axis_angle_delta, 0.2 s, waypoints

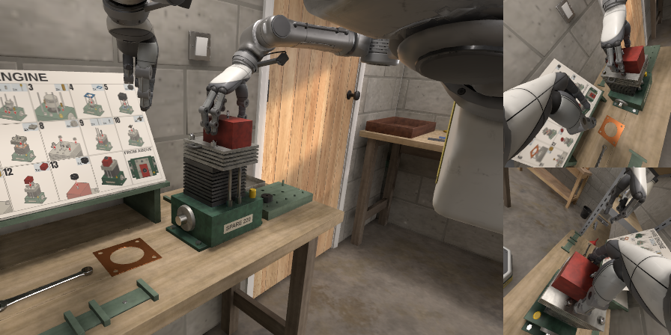R 614 -27 282, 0 0 -100, 0 100 0, 85, tips 10 0 134, 26 101 136, 7 102 135, -11 44 72. L 593 196 351, 0 0 -100, -81 58 0, 11, tips 15 -31 134, 16 -69 135, 7 -47 80, -11 -44 72. Base. Camera 42 512 422, 64 -71 -29, -73 -68 6

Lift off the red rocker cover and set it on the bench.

right position: 0.0 0.0 0.0; gripper: 7.5; thumb: 0.1 0.5 0.0; index: 0.0 -0.3 0.0; middle: 0.0 -0.6 0.0; ring: 0.0 0.0 0.0
left position: 0.0 0.0 0.0; rotation: 0.33 -0.75 -0.58 0.9; gripper: 1.2; thumb: 0.0 0.0 0.0; index: 0.0 0.0 0.0; middle: 0.0 0.0 0.0; ring: 0.0 0.0 0.0
base: 0.0 0.0 -0.1
